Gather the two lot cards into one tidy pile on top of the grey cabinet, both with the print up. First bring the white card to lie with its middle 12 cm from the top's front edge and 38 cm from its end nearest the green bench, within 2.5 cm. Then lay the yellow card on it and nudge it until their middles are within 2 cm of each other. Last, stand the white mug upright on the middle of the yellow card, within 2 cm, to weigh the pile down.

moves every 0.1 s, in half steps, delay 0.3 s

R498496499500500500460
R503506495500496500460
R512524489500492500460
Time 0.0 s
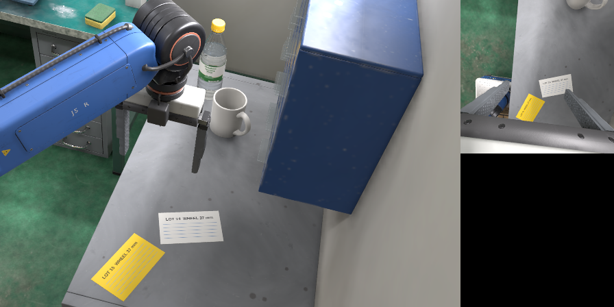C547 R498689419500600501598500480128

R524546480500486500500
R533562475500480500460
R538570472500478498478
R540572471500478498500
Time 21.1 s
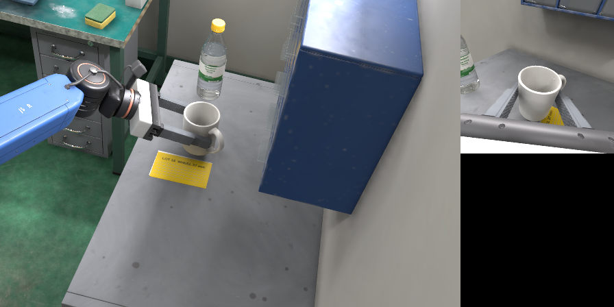C547 R519708459590541514516500401078

R481514476
R491508488
hold
hold
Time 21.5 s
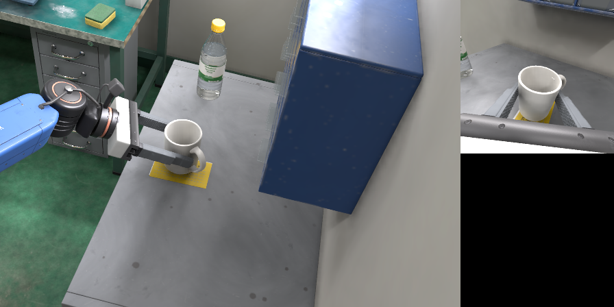C547 R511711448590542514515500401078

hold
R500500500
R502506500
R500506500
R500502500500500500526
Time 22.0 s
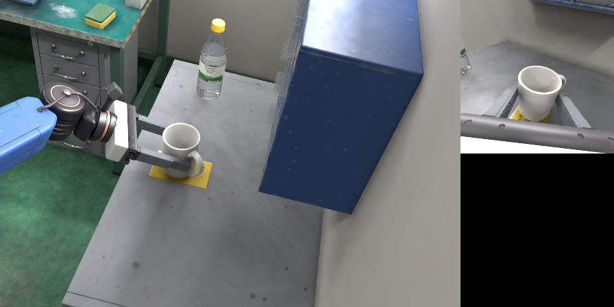C547 R511712447590542514515500401078

hold
hold
hold
hold
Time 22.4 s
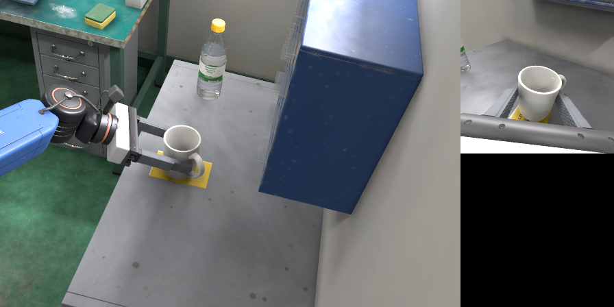C547 R511714447590542514515500401078

R498496499
R493494498
R476490496
R454484491
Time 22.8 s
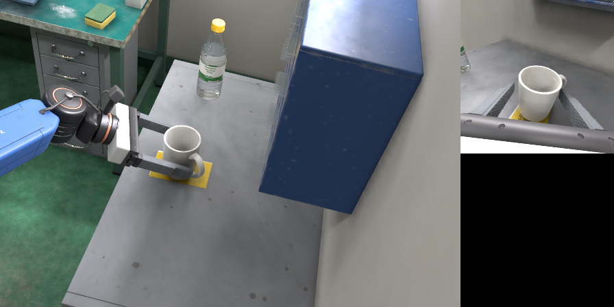C547 R512714447590542514515500401104

R433474488
R418464486
R418450486
R429438487
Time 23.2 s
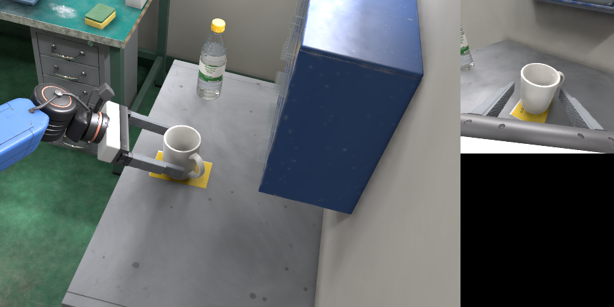C547 R505713446590542514515500401104

R444442491
R457454492
R476472496
hold
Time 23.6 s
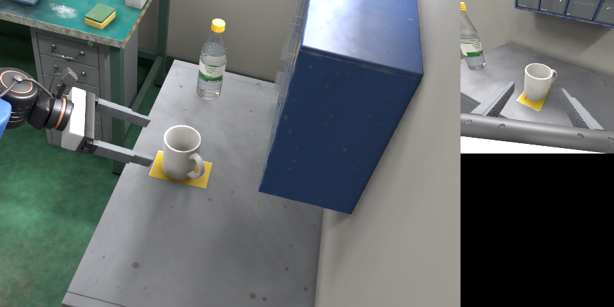C547 R489702444590542514515500401104

hold
hold
hold
hold
